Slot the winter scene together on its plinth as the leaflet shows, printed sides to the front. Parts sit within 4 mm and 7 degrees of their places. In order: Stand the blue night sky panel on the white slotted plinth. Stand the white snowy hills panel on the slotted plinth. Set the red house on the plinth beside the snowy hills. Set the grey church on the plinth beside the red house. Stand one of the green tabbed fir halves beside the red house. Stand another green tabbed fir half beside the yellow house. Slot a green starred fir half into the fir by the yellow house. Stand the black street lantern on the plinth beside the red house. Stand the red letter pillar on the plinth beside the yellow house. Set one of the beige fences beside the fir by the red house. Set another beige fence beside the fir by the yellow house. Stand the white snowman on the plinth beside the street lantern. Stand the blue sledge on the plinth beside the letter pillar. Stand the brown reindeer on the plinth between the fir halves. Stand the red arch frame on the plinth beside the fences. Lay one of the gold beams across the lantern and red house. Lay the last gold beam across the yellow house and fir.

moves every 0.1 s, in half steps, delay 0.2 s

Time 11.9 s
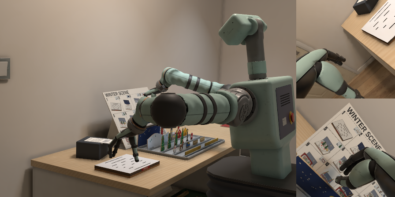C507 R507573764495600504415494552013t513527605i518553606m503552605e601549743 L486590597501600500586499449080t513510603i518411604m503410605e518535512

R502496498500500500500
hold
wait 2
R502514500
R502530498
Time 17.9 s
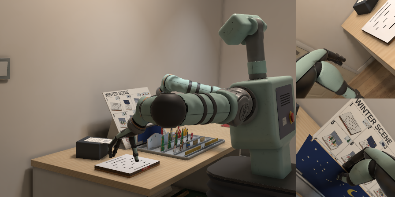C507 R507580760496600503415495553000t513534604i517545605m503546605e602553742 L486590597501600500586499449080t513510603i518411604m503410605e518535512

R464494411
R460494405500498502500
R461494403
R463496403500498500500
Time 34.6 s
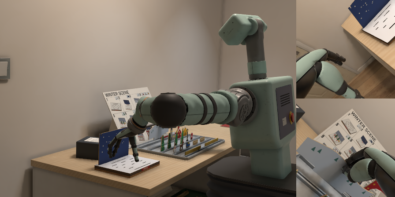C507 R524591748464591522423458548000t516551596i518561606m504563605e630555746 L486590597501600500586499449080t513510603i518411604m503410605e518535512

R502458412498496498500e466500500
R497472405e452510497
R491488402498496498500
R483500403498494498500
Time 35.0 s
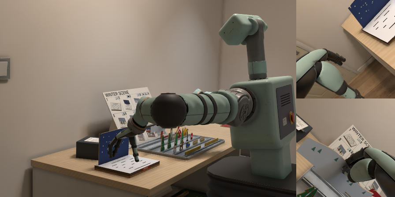C507 R525582731464591521422458546000t516551596i518561606m504563605e627555746 L486591597501600500586499449080t513510603i518411604m503410605e518535512

R474512407498494498500
R468516410498494498500
R460520413498494498500e416540460
R453522418500494498500e419532455
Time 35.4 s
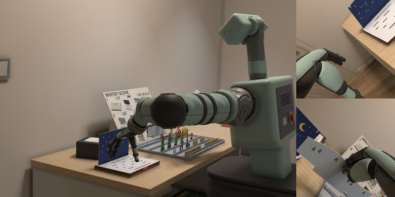C507 R519584708465592519419461544000t516551596i518561606m504563605e607566740 L486591597501600500586499449080t513510603i518411604m503410605e518536512

R446522423498494498500e423528451
R442522429498494498500e425522447
R435522434498494498500e429514448
R428520440e432504446
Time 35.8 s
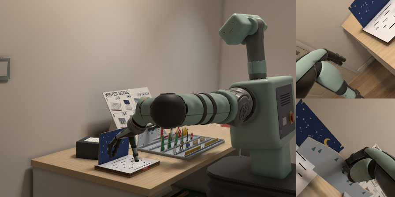C507 R507590691467593517416463540000t516551596i518561606m504563605e590572729 L486591597501600500586499449080t513510603i518411604m503410605e518536512

R426518445498496500500e436496446
R425516451e442490447
R432518462500496502500e451488452
R443520471e462490459
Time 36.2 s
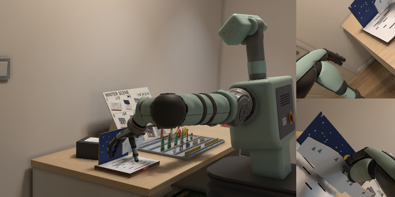C507 R490595678468593516415464538000t516551596i518561606m504563605e575572717 L486591597501600500586499449080t513510603i518411604m503410605e518535512

R464520484498498502500
R481518494
R494512499
hold
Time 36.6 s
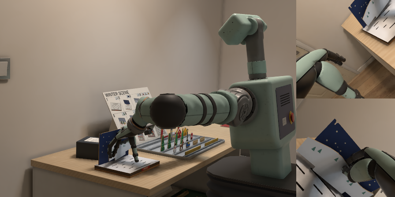C507 R481599673467593515415464537000t516551596i518561606m504563605e570571711 L486591597501600500586499449080t513510603i518411604m503410605e518536512

hold
hold
R502496502
hold
R504496504
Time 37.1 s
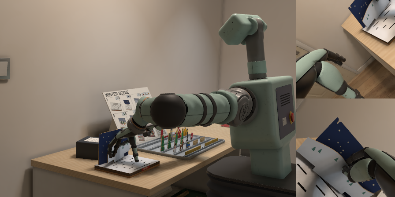C507 R480601673467593514415464537000t516551596i518561606m504563605e569571710 L486591597501600500586499449080t513510603i518411604m503410605e518535512

hold
hold
hold
R502496498500506500500
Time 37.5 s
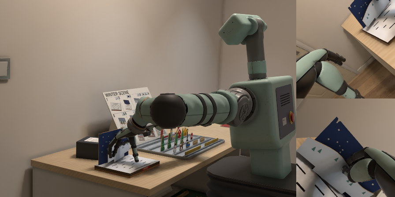C507 R480601674467593514415464537000t516551596i518561606m504563605e570571710 L486591597501600500586499449080t513510603i518411604m503410605e518535512

R502498498500510500500
R502498498500512502500
R502498498500512502500
R502498498498510502500
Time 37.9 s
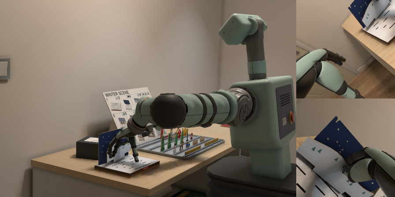C507 R480601674467593516417464543000t516551596i518561606m504563605e569573708 L486591597501600500586499449080t513510603i518411604m503410605e518535512

R502496498498510502500
R502496498500510500500
R502498500500508500500
R502498498500506502500
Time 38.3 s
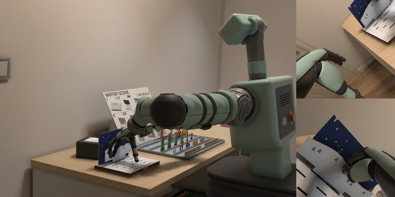C507 R480601673468593518421464550000t516551596i518561606m504563605e568574704 L486591597501600500586499449080t513510603i518411604m503410605e518535512

R502496498500506502500
R502496500
hold
hold
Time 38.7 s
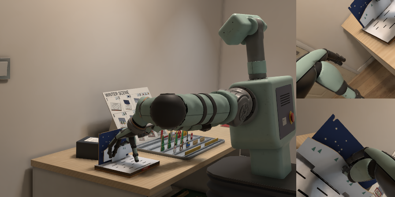C507 R480601673469593519423463553000t516551596i518561606m504563605e568575703 L486591597501600500586499449080t513510603i518411604m503410605e518536512

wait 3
R504498498
hold
R504496500
hold
hold
R502498500
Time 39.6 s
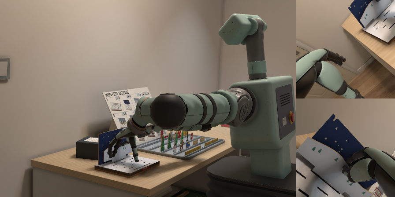C507 R480601673469593519423463553000t516551596i518561606m504563605e568575702 L486591597501600500586499449080t513510603i518411604m503410605e518536512

R502500498
R502500498
R502500500
R502500500
R504500500
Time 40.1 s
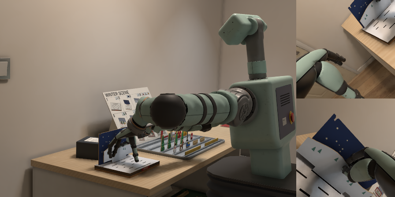C507 R480602672468593519423463553000t516551596i518561606m504563605e568576702 L486591597501600500586499449080t513510603i518411604m503410605e518536512

R504500500
R504500500
R502502500
hold
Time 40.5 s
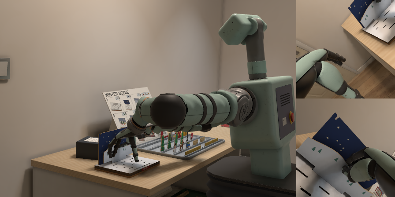C507 R480603672468593519423463553000t516551596i518561606m504563605e568576702 L486591597501600500586499449080t513510603i518411604m503410605e518536512

R502498500
hold
hold
R504502500e498494504
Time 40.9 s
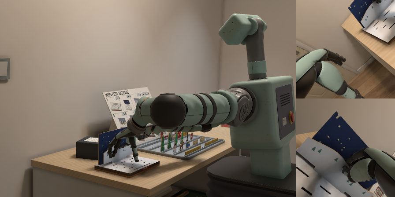C507 R479603672469593519423463553000t516551596i518561606m504563605e568576702 L486591597501600500586499449080t513510603i518411604m503410605e518536512

R504508500
R504508500
R504506500
R502502500
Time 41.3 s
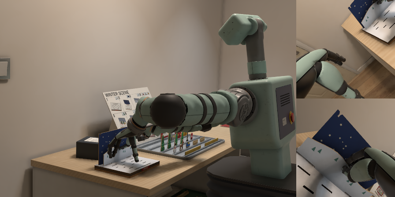C507 R480605672468593519423463553000t516551596i518561606m504563605e568576702 L486591597501600500586499449080t513510603i518411604m503410605e518535512

R502498500500500502500
hold
hold
Rt501492504i500504500m500503500
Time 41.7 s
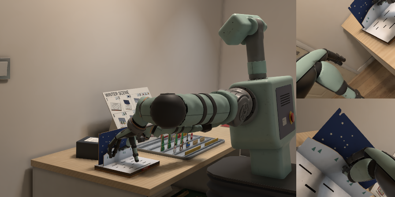C507 R480606672468593519424463553000t516551596i518561606m504563605e568576702 L486591597501600500586499449080t513510603i518411604m503410605e518535512

Rt501491505
Rt501491505m500503500
Rt501497502m500501500
Rt501501499
Rt500503498
